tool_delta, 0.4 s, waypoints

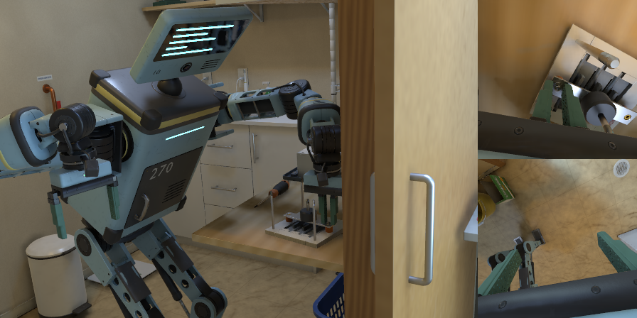R -333 370 973, 0 100 0, -70 0 -71, 110. L 193 495 1212, 0 100 0, -86 0 50, 14. Base. Camera 542, -2 26 97, 100 7 0

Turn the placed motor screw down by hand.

R500500500 L500500500500500494486 B500500500
